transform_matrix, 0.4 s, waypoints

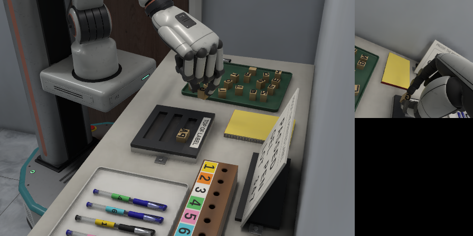R 593 -216 96, 8 -1 -100, 99 -10 8, 2, tips 29 47 177, 29 85 178, 7 57 90, -14 54 83, -30 53 78. Camera 1029 -981 598, -46 70 -55, 84 54 -2
matrix: 0.098 0.992 0.077 0.593 0.995 -0.098 -0.006 -0.216 0.001 0.077 -0.997 0.096; gripper: 0.002; thumb: 0.029 0.047 0.177; index: 0.029 0.085 0.178; middle: 0.007 0.057 0.090; ring: -0.014 0.054 0.083; little: -0.030 0.053 0.078

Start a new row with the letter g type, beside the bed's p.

matrix: -0.118 0.990 0.076 0.580 0.993 0.119 0.001 -0.318 -0.008 0.076 -0.997 0.090; gripper: 0.000; thumb: 0.029 0.052 0.176; index: 0.029 0.079 0.176; little: -0.030 0.054 0.078
